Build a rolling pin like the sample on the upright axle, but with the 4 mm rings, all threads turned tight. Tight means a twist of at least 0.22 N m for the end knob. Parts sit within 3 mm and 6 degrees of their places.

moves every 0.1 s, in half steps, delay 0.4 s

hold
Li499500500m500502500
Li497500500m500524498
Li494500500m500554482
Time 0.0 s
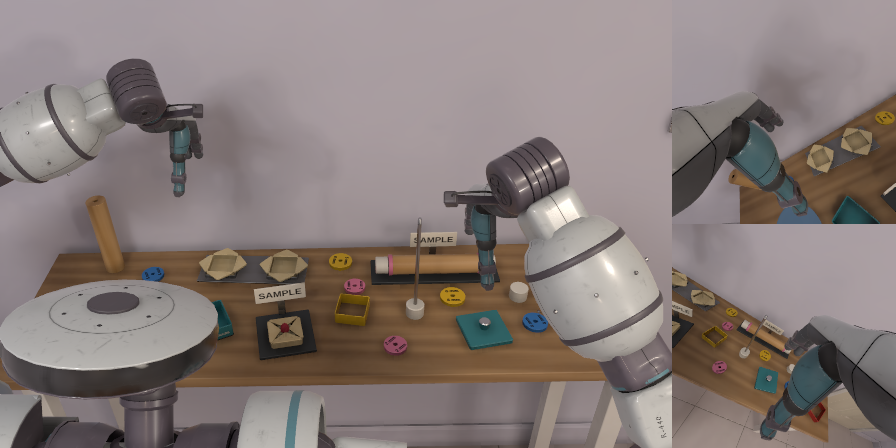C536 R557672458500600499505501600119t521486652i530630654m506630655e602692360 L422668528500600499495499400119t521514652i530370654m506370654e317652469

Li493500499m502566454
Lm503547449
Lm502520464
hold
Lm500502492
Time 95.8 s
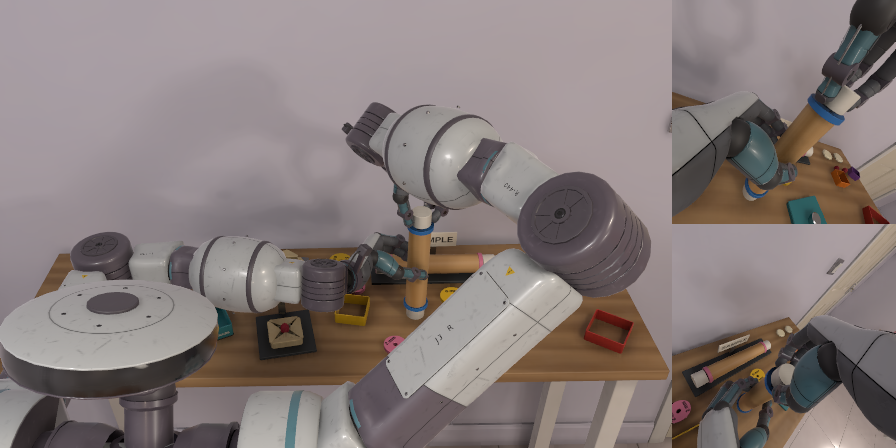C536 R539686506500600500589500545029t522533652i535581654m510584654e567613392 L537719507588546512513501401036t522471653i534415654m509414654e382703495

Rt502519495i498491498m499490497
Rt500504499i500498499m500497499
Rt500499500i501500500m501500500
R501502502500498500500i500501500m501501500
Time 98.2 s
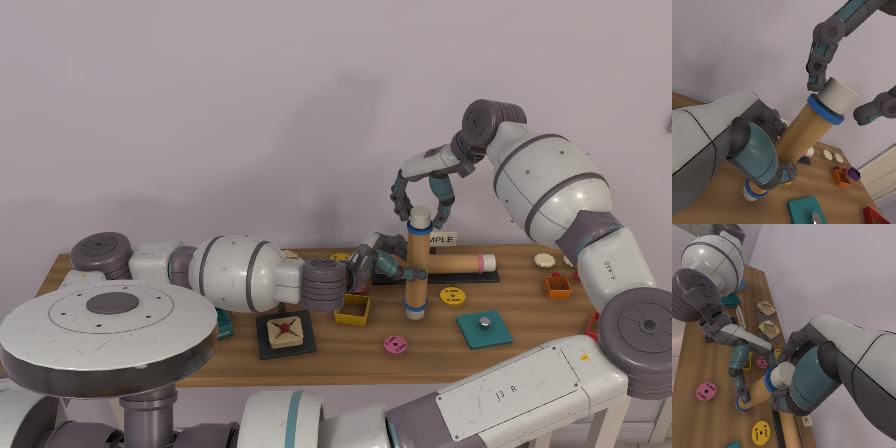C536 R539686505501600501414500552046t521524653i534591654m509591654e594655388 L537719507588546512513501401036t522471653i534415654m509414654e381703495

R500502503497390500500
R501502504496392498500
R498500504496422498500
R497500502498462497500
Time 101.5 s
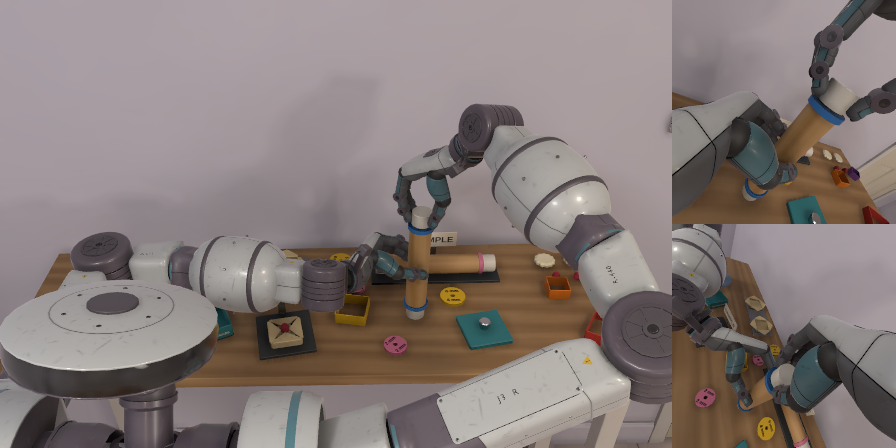C536 R539687506500600499434501575029t521533652i534581654m509583654e594655386 L537719507588546512513502401036t522471653i533415654m509414654e382703495

R498500501502590499500
R498500501500592500500
R498500501500598500500
R500502503499602498500
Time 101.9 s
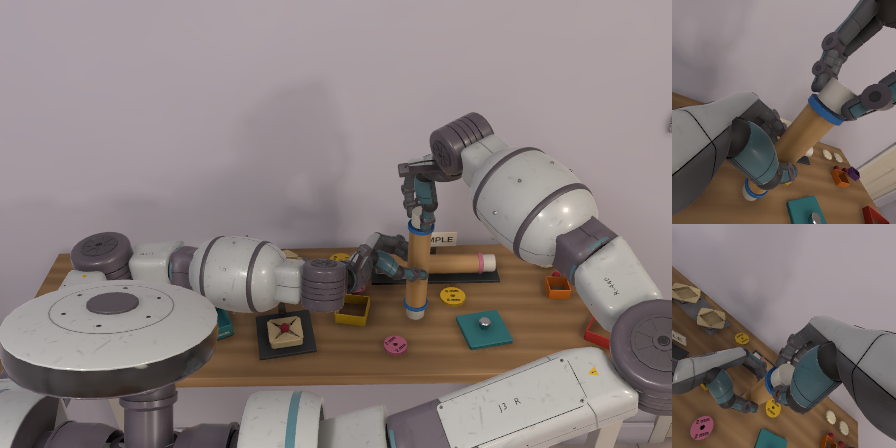C536 R539687505500600499490501599029t521533652i534581654m509583654e594651379 L537719507588546512513502401036t522471653i533415654m509414654e382703495

R498502504499608498500
R498502504499598498500e409404572
R500502503500562497500
hold
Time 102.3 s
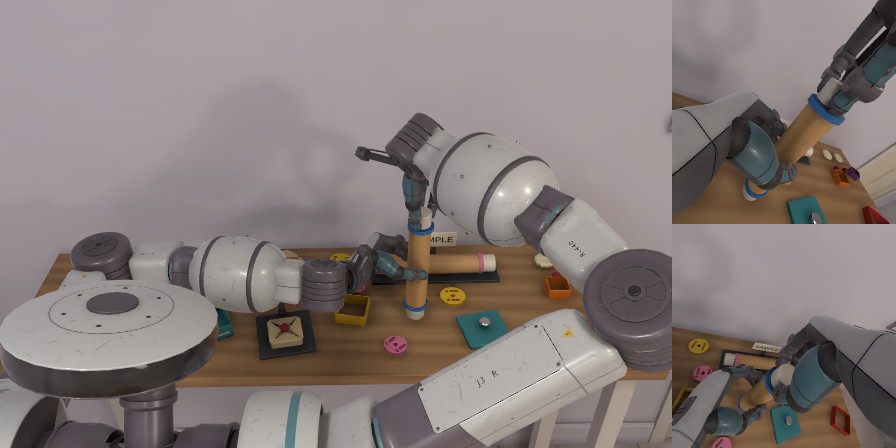C536 R539687505499600500552501585029t521533652i534581654m509583654e584632380 L537719507588546512513502401036t522471653i533415654m509414654e382703495

hold
hold
hold
Rt504530490i497484495m499484494
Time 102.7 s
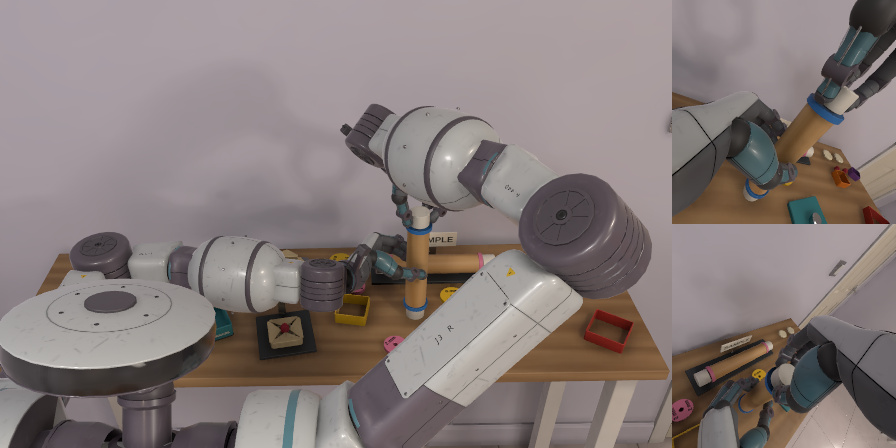C536 R538687506500600501589500546029t521533652i534581654m509583654e568613391 L537719507588546512513501401036t522471653i533415654m509414654e382703495

Rt502514497i499493498m500493498
Rt500499500i501500500m501500500
R500502500500496500500i500501500m500501500
R498502501500484500500
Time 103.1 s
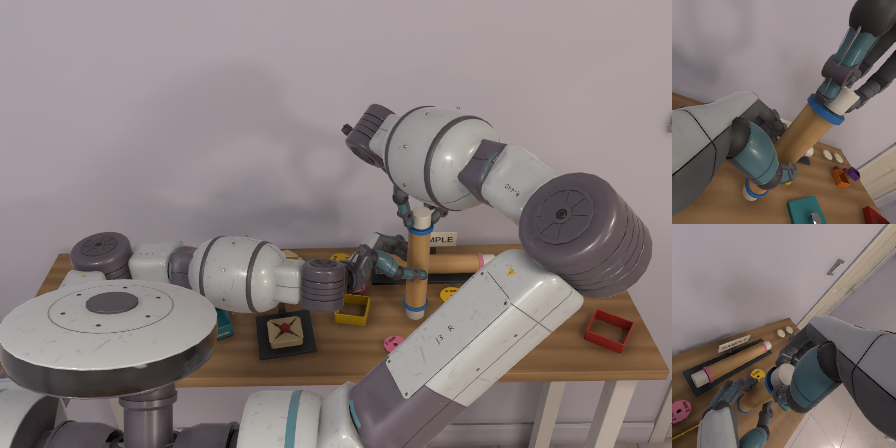C536 R538687506500600501589500546029t521533652i534581654m509583654e568613391 L537719507588546512513502401036t522471653i533415654m509414654e381703495

R500502500500466500500t499500500i499501500m500501500
R503502500500438500500t500499500i500501500m500501500
R504500499500412500500t500494500i500505500m500506500
R504500499500398500500t500493500i499507500m500507500
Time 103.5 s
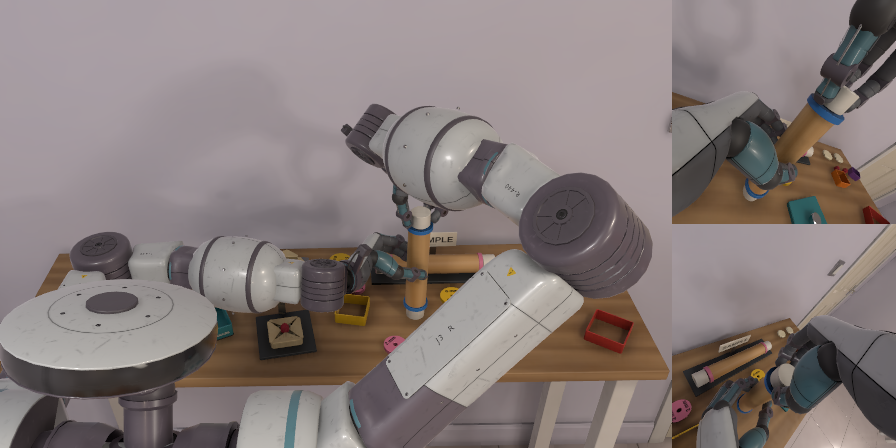C536 R538687506500600500588500548033t521531653i535583654m509585654e568613391 L537719507588546512513502401036t522471653i533415654m509414654e381703495

R504500499501398502500t500495500m500504500
R503502500501404502500t500499500i499503500
R503502500501408502500
R503500500501410502500
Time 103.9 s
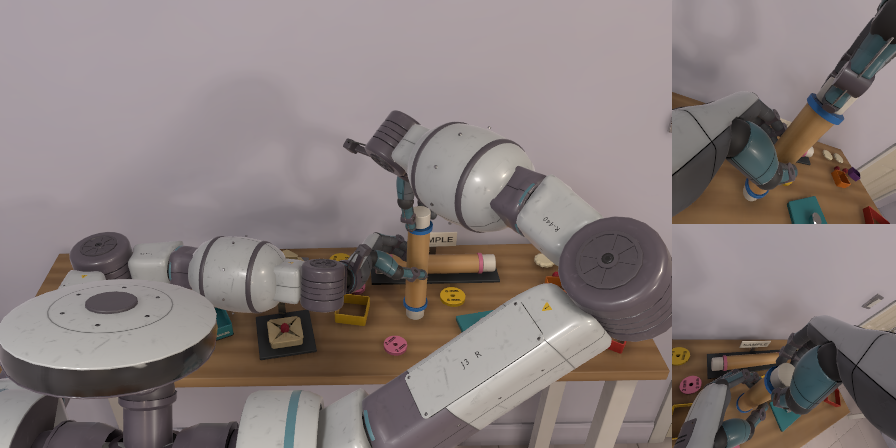C536 R538687506501600500557500582041t521527653i535587654m509589654e578624384 L537719507588546512513502401036t522471653i533415654m509414654e381703495

R504500502500410503500
R504500502498410501500
R502502503498410501500 Lt501463488m500518494
R501502504501410502500
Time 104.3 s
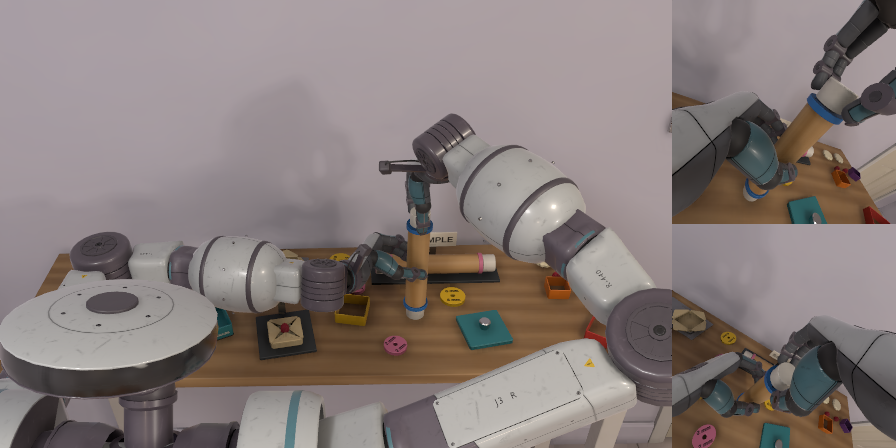C536 R538687505501600500495500600047t521524653i533591655m509591654e592646379 L537719507588546512513502401036t522471653i533415654m509414654e381703495

R502502503500406503500
R502500503498402501500
R501500504497396500500
R499500506497394500500
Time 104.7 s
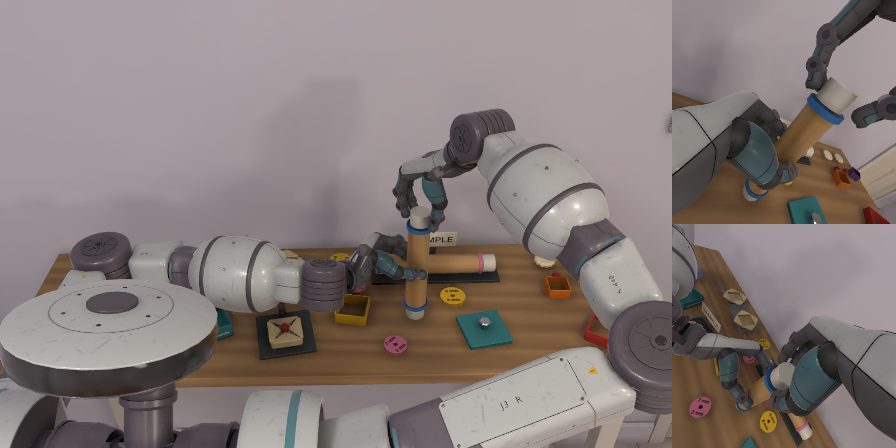C536 R539687505501600500438501578047t521525653i533591655m509591654e595655383 L537719507588546512513502401036t522471653i533415654m509414654e381703495

R498502504497392500500
R498502504497392500500
R500502503497390500500
R498502504498390497500
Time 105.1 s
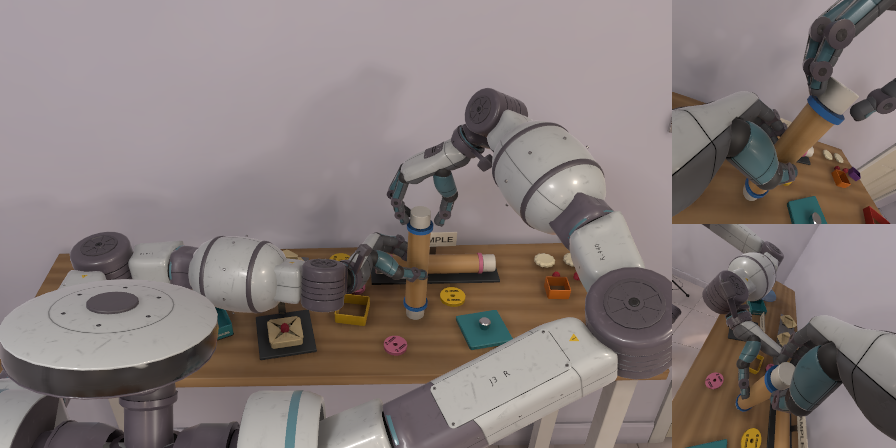C536 R539687506501600501402500522047t521525653i533591655m509591654e592652395 L537719507588546512513501401036t522471653i533415654m510414654e381703495

R498502504498414497500
R497500502496454498500
hold
R503500500499498498500
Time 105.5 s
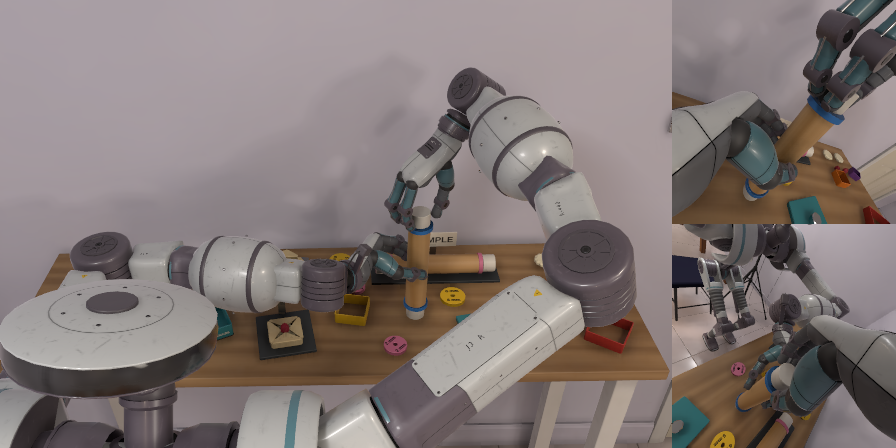C536 R539687506499600501414500450047t521525653i533591655m509591654e583647414 L537719507588546512513501401036t522471653i533415654m510414654e381703495

hold
hold
Rt500501500i500499500m500498500
Rt500505500i500495500m500495500
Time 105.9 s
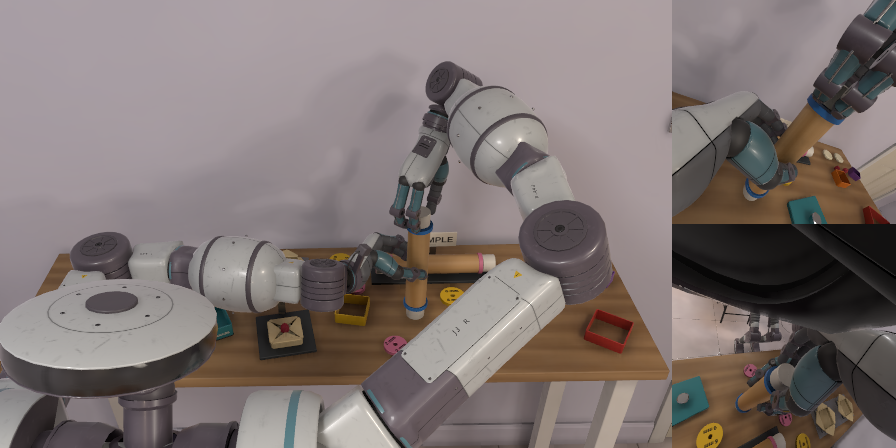C536 R539687506499600500432500427047t521525653i533591655m509591654e578645423 L537719507588546512513501401036t522471653i533415654m510414654e381703495

hold
Ri500495500m500495500
Rt500503500i500495500m500495500
Ri500495500m500495500
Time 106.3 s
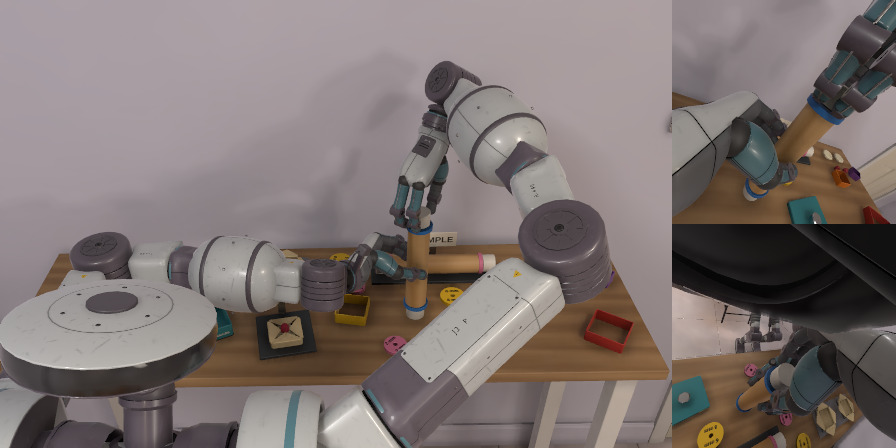C536 R539687506500600500432500426045t521525653i533591655m509590654e578645423 L537719507588546512513501401036t522471653i533415654m510414654e381703495

Rt500499501i501500500m501500500
Rt501512498i499494499m500494498
Rt502527493i498488497m500488495
Rt504537487i498482494m499482492
R501502502500508500500i498482494
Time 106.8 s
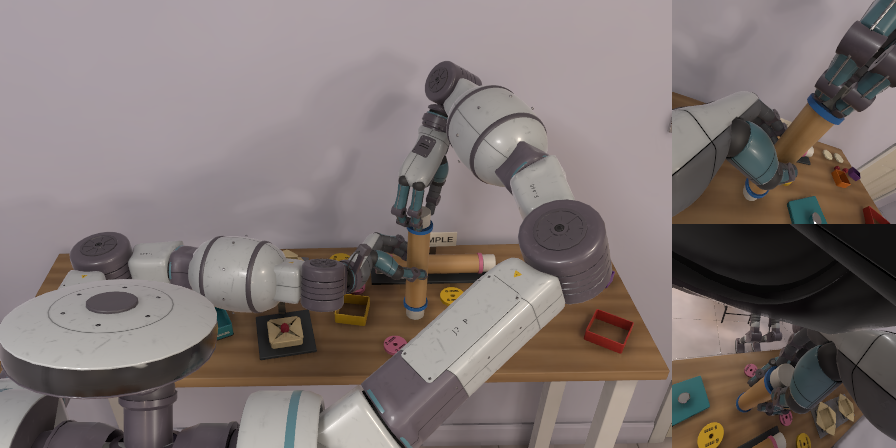C536 R539686506500600500432500426034t521529653i534584655m509584655e578645423 L537719507588546512513501401036t522471653i533415654m510414654e381703495

R502502499500542500500t504536487i498480494m499480493
R502500499500582500500
R505500496501606502500
R503502498500612503500
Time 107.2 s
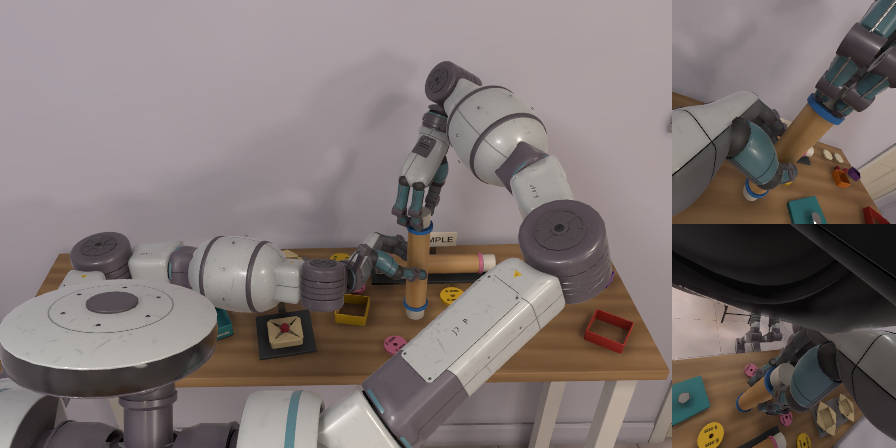C536 R539687506500600500432500427030t522533653i534583654m509583654e578645423 L537719507588546512513501401036t522471653i533415654m510414654e381703495

R502502499501612504500
R500500500502612503500
R502500499501608502500
R502500499501604502500
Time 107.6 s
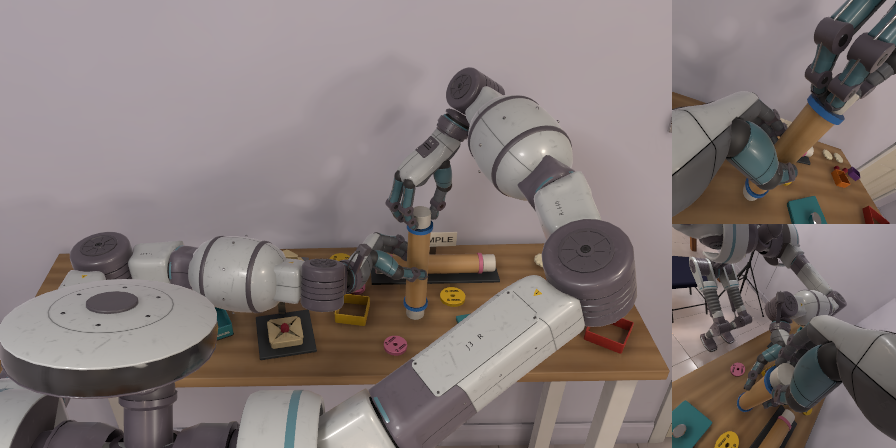C536 R539687506501600500404501473029t522533653i535582654m509583654e583647414 L537719507588546512513501401036t522471653i533415654m510414654e381703495

R500502500504598502500
R499502498503592500500
R499500498503590500500
R498502501501590502500e498488464
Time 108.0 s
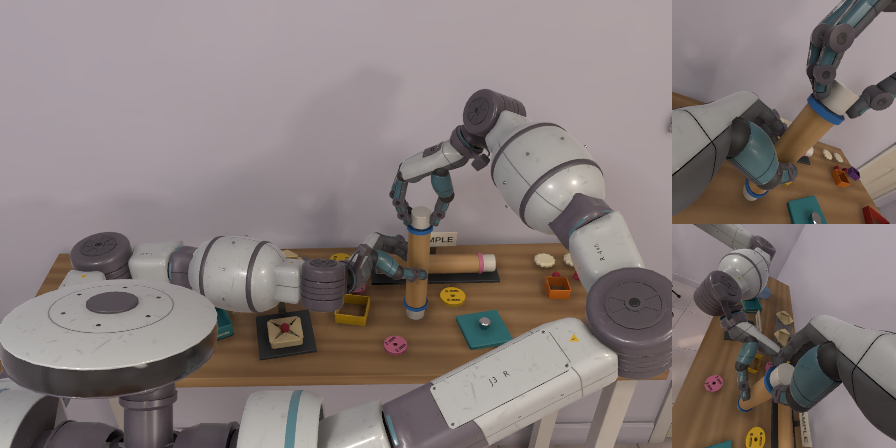C536 R539687506501600499411501546029t522533653i535582654m509583655e592652395 L537719507588546512513501401036t522471653i533415654m510414654e381703495

R498502501501590502500
R498502501500590500500
R498502501502592499500
R498502501502576499500
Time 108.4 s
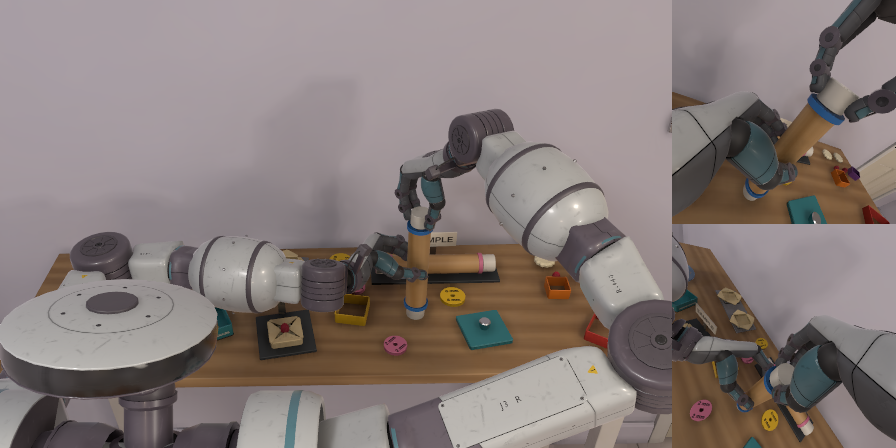C536 R539687506500600499456501590029t522533653i535582654m509583655e595654382 L537719507588546512513501401036t522471653i533415654m510414654e381703495

R498502501502544499500
hold
R504502502t507536487i496482494
hold
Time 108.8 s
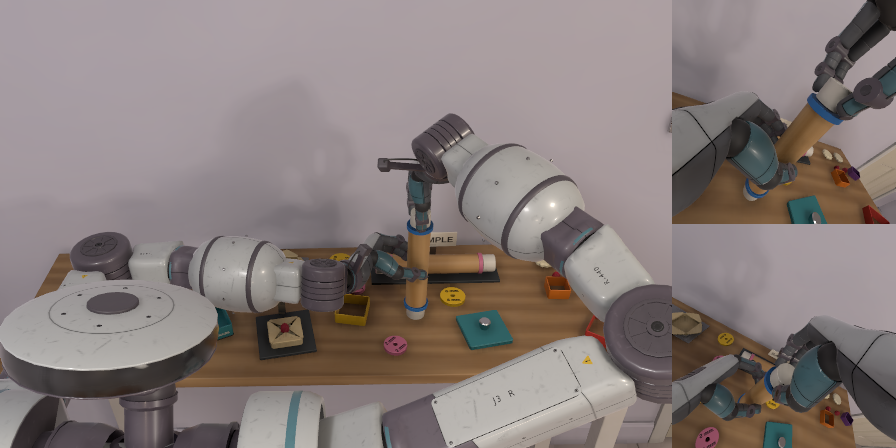C536 R539687506499600500516500599029t521533653i535582654m509583655e591644378 L537719507588546512513501401036t522471653i533415654m510414654e381703495

hold
R500502500500516500500
R501502502500532500500
R498502501499552498500
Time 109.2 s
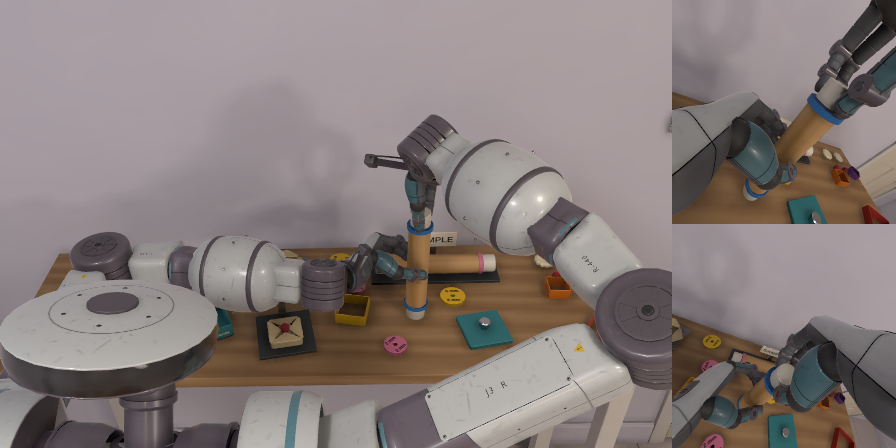C536 R539687506500600500527500596030t520533653i535582654m509583655e588638378 L537719507588546512512501401036t522471653i533415654m510414654e381703495

R498502501500562500500
R500502503500546500500t508537487
hold
R504502502
